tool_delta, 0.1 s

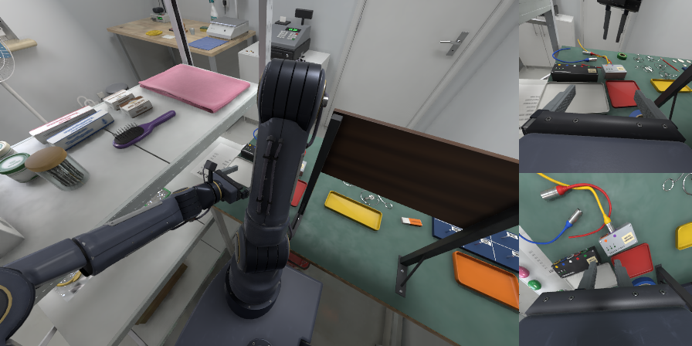R 113 463 549, -6 100 -7, 67 -1 -75, 32. L -44 498 386, 66 34 67, 74 -10 -67, 110. Camera 617, 0 78 63, 100 0 0

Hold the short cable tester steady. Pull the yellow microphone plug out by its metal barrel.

R519509527497506485500 L494511557502500503500
